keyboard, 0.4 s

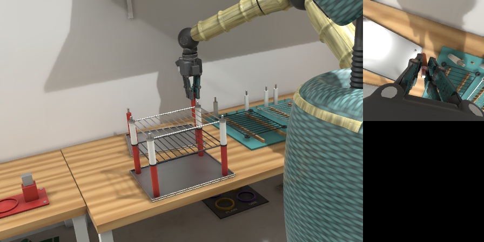R 7 504 1608, 0 100 0, 91 0 41, 15. Base. Camera 651, -3 36 93, 100 8 0

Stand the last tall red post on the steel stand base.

> a31 f2 s3 x15
